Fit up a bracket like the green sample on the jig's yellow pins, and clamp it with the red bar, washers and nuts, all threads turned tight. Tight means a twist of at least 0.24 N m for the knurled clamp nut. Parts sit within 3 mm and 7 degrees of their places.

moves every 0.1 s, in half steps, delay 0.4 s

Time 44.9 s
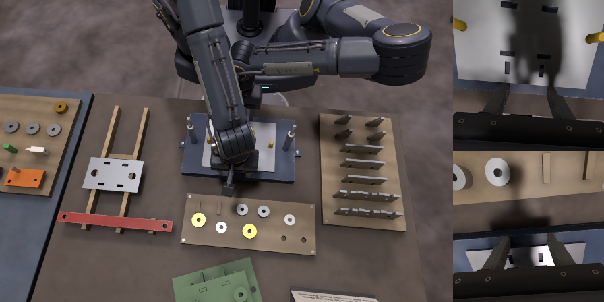C567 R504698317501600506400500510060e484590372 L508698360499600493400500510060e578612343

hold
hold
hold
hold
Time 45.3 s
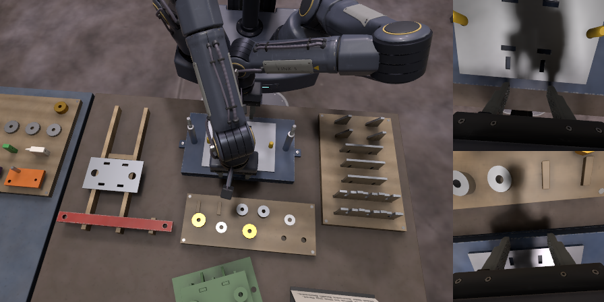C567 R503698316501600506400500510060e483590371 L508697362500600494400500510060e578611343

R497498501
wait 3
R501478503 L499478502500508500462
R499456502499498502540 L503454499500518500500
R491448503497490501540 L508428488500526500500e536482520
R478454503498480499540 L514418475501532498500e546486521
R457466503501470498540 L525426456503534499500e554494520
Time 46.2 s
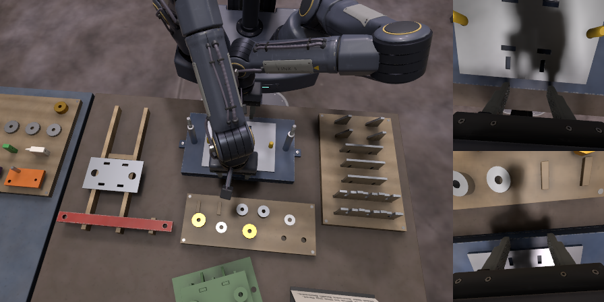C567 R503698316501600506400500510060e483590371 L508697362500600494400500510060e578611343

R439480501500464500537 L537444438501536498500e560504516
R428492502500462500500 L550468426501536498500e561518512
R427498504498462499500 L556486419501536498500e558528509
R425500503498462499500 L561496417501538498500e556532508
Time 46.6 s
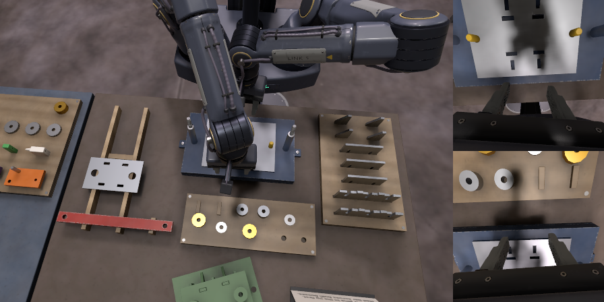C567 R501688316500600505400500502071e480586376 L510684359499600495404500527060e585607347

R427500504498462499500 L564500420499538497500e552532509
R425498503498460499500 L570504420499540497500e549532510
R427500504500462500500 L569504424501538498500e544534508
R428500502500462500500 L570502426501538498500
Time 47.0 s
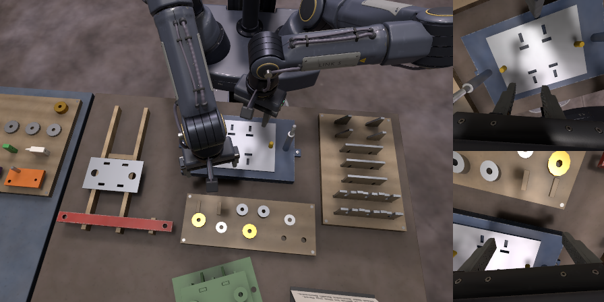C567 R487686316500600504403501475108e470584377 L519676343498600497414500552034e598610350

R428500502498462499500 L574502429499538497500
R427498504498462499500 L577502433499538497500
R425500505498460499500 L581504434501538498500e530528510
R425500503498460499500 L583504434501540498500e525532506
